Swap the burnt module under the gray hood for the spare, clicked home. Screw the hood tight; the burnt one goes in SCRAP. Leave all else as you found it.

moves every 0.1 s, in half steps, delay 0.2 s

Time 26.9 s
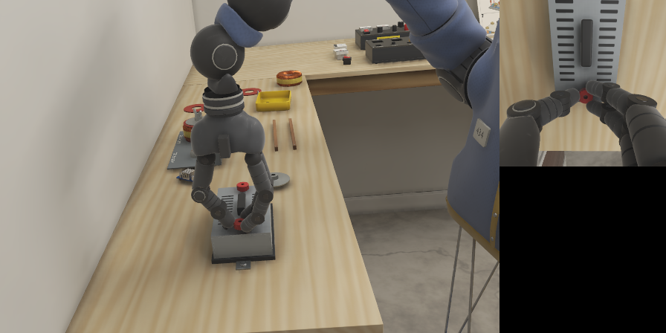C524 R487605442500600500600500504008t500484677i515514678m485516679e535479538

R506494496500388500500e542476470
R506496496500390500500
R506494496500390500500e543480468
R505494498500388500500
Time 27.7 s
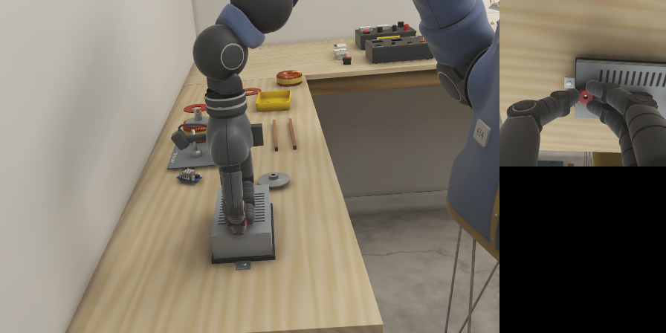C524 R488605440500600500492500600008t500485677i515514678m485517679e555469525

R504494501499400502500e526496473
R503494503500402500500e510498489
R501494503500404500500t500507497i500496499m500493498e496502501
R501494503500414500500t500503499i500499500m500498499e485504514
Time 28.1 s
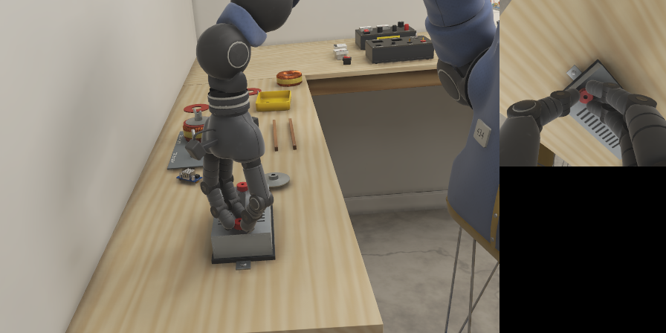C524 R489605441499600499425500566008t500484677i515513678m485517679e564467518

R501492503499428502500t500499500i500501500m500501500e475506523
R499494502501458503500t500498500i500503500m500503500e477504517
R500494500502484501500t500498500i500504500m500504500
R503498499t500497499i500505500m500505500
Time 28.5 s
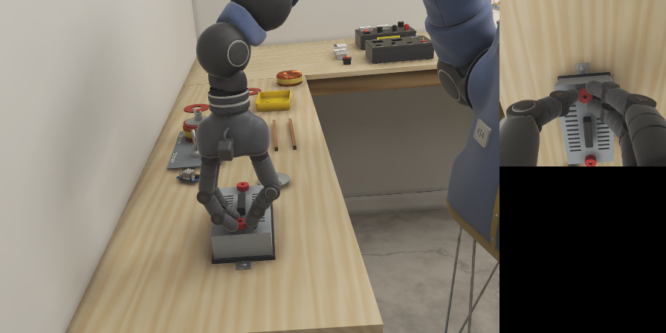C524 R489605441500600499400500510010t500483677i515514678m485517679e562467521

Rt500494499i500506500m500505500
Rt500495499i500505500m500503499
Rt500497500m500501499
R503496497500516500500e480508514
